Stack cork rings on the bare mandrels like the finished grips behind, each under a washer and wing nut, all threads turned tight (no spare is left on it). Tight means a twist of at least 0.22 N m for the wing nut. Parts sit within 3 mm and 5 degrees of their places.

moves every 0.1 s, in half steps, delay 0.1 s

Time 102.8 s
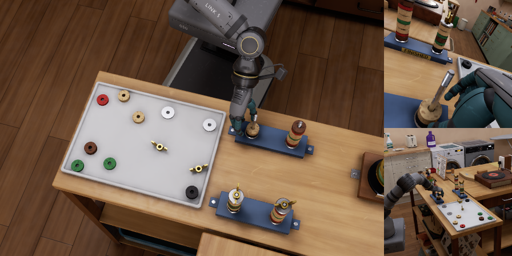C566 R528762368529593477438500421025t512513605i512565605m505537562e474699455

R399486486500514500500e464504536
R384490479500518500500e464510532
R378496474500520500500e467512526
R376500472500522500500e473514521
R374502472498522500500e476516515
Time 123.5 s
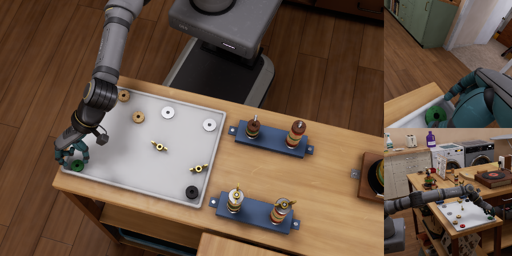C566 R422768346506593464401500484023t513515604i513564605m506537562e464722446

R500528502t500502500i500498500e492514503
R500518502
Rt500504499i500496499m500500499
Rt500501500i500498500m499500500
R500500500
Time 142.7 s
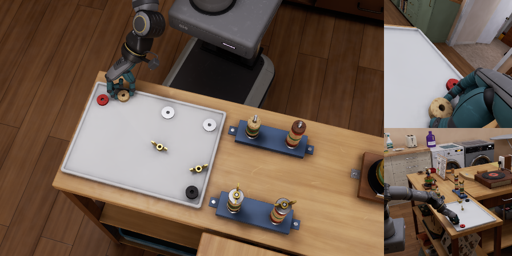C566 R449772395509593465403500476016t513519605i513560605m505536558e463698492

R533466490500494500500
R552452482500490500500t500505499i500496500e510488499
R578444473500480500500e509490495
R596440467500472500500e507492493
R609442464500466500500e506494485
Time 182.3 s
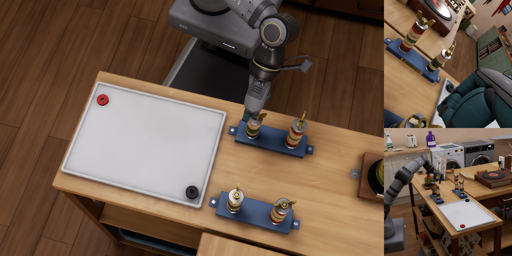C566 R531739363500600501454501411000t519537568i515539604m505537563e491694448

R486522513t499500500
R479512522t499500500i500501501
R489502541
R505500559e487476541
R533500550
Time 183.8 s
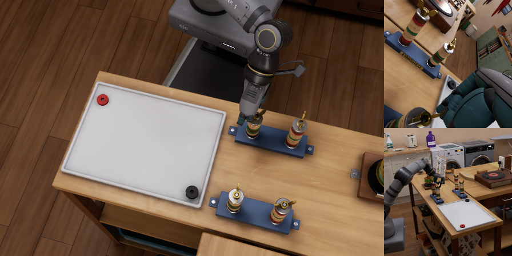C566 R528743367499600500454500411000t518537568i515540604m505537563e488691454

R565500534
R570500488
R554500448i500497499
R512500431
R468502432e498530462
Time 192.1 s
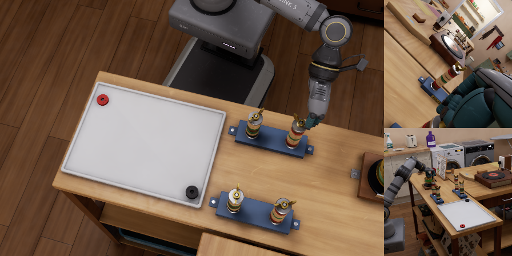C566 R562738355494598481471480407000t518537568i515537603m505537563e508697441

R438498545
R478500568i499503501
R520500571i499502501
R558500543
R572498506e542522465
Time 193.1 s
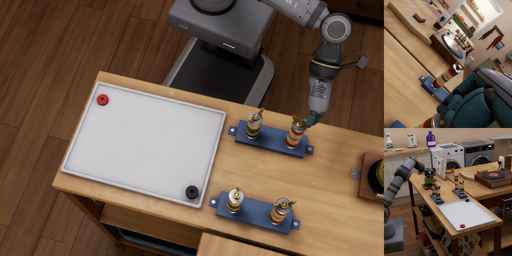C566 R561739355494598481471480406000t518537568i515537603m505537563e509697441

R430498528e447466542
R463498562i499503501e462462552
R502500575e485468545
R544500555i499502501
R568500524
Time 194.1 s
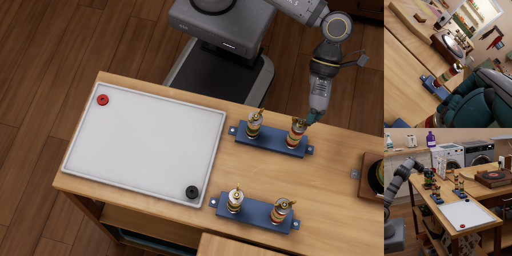C566 R564739357494598481470480407000t518537568i515537604m505537563e510696441

R424498511i500502501e446474532
R448498550i499502501e454462549
R482500572i499503501e476460554
R529500566i499503501e505478529
R560500541
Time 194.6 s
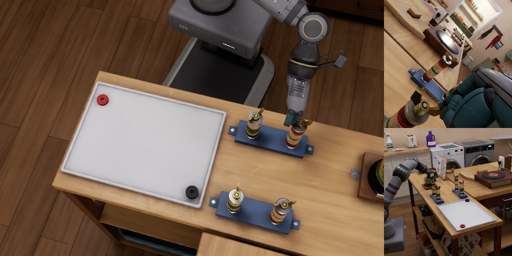C566 R554739363494598480471479407000t518537568i514541605m505537563e502690449

R569500496
R557500460i500498499
R522500446
R488500450i500499500
R466500464i499502501
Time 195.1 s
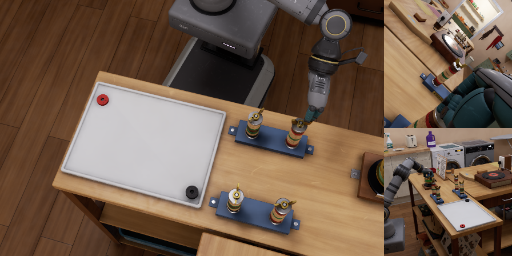C566 R564739359494598481471480406000t518537568i515539604m505537563e510696442

R461500475
R465500488i499502501
R472500499i499503501
R477498505
R477498505i499503501
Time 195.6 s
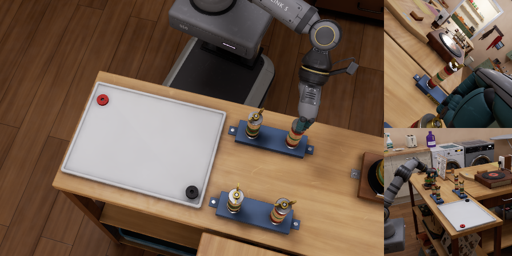C566 R559739356495598481471480406000t518537568i515539604m505537563e507695443

R477498505i499503501
hold
Ri499503501
hold
hold
R494496501
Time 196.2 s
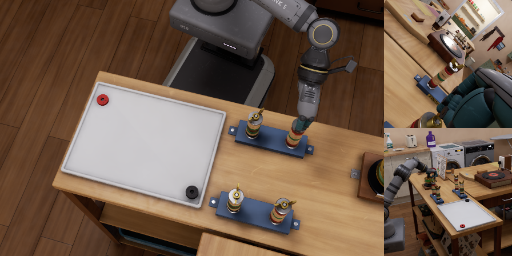C566 R559739357496598480472480406000t518537568i515540605m505537563e506694444

R506492499e514512483
R510480499
R510466501i498502501
R509454507i499501500
R506444517i500499500
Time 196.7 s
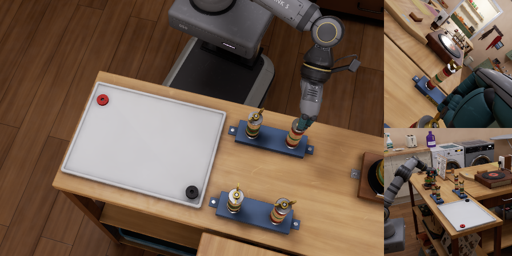C566 R560735357494598481470480407000t518537568i514542605m505537563e508695442

R508436537i500499500
R514432558
R519438579e499468542
R522448589
R520464589
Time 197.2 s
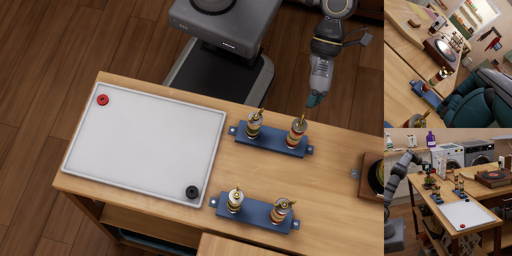C566 R564721368494598480471480407000t518537568i514540604m505537563e509689450

R517476578
R513486560
R509494543
R503498525
hold
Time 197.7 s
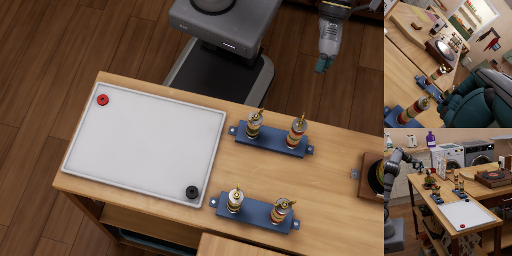C566 R568717383494598480471480407000t518537568i515540604m505537563e509684459

hold
hold
hold
hold
hold
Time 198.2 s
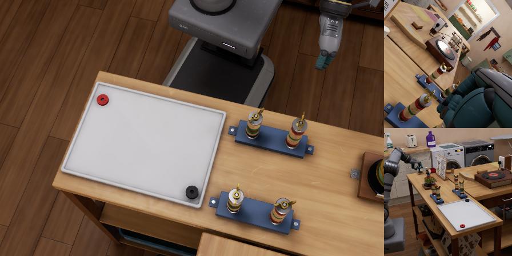C566 R568717383494598481471480407000t518537568i515540604m505537563e509684459

hold
hold
hold
hold
hold
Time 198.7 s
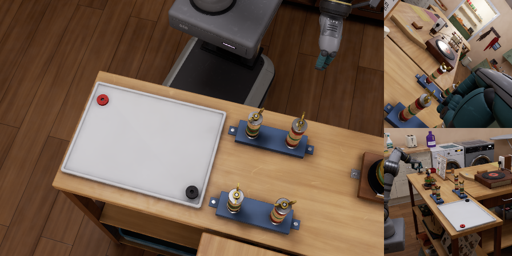C566 R568717383494598481471480407000t518537568i515540604m505537563e509684459

done
